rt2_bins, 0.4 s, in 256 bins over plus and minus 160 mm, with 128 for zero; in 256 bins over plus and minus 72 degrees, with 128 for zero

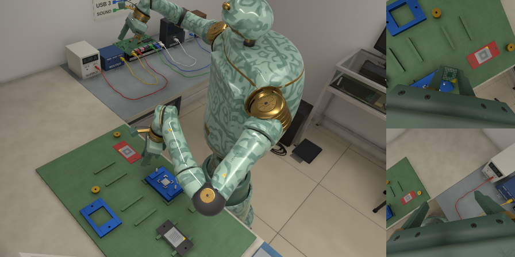R 448 -345 298, 49 10 -87, 18 -98 -1, 110. L 424 128 104, 30 -5 -95, -17 -99 0, 34. Base. Camera 537 840 935, -27 -69 -68, -96 24 13

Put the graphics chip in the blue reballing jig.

0 128 128 128 128 128 128 0 86 160 118 128 127 61 200 128 128 128
